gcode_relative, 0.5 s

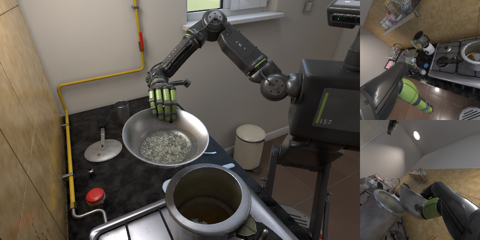R 357 -495 346, 73 37 -57, 45 37 81, 0, tips 17 40 123, 20 56 124, 5 53 123, -12 55 121, -28 62 110. L 361 -16 568, 0 0 -100, -100 0 0, 96, tips 15 12 123, 21 -106 124, 4 -106 125, -13 -107 122, -28 -104 102. Camera 832 -281 678, -78 -31 -55, -34 94 -4

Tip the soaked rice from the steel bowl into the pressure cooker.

T1 G91 G1 X0.1 Y0.1 Z0.0
T1 M100 (thumb) -1.5 0.0 -0.1
T1 M100 (little) 1.6 0.9 0.9
T2 G91 G1 X0.0 Y0.1 Z0.0
